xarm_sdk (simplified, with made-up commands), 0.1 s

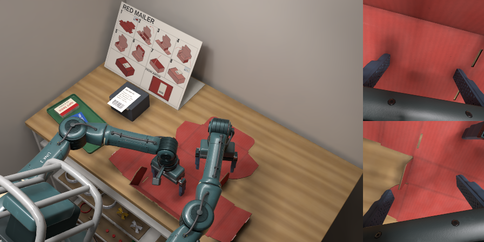R 631 -86 882, 0 0 -100, -54 84 0, 108. L 522 31 795, 1 0 -100, 0 100 0, 110. Base. Camera -123 -514 2141, 51 39 -76, 62 -78 1
right.set_servo_cartesian([631.4, -86.3, 881.7, 179.8, -0.2, -147.4])
right.set_gripper_position(832)
left.set_servo_cartesian([521.9, 31.4, 794.8, -180.0, 0.3, -179.8])
left.set_gripper_position(848)
base.move(0.0, 0.0, 0.0)

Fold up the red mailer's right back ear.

right.set_servo_cartesian([631.5, -92.9, 879.4, 179.7, -0.1, -137.8])
left.set_servo_cartesian([522.0, 31.4, 783.8, -179.9, 0.2, -180.1])
left.set_gripper_position(849)
